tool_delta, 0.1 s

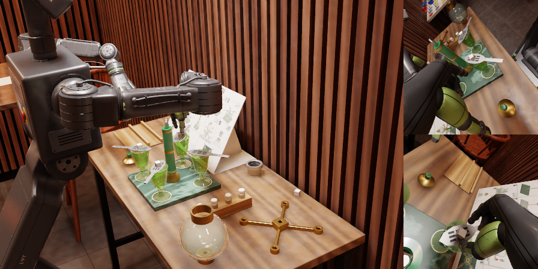R -130 687 1516, 0 100 0, -47 0 88, 20, tips 15 23 125, 15 71 126, 6 44 74, -10 40 66, -21 39 60. L -334 644 1587, 0 100 0, -49 0 87, 72, tips 15 12 123, 15 -106 124, 6 -43 74, -10 -40 66, -22 -39 59. Base. Camera 858, -3 43 90, 100 7 0

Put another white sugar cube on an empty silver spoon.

R500500513500500500501t500500500i500500500m500500500r500500500l500500500 L500500500500500500500t500500501i500500500m500500499r500500500l500500500 B500500500
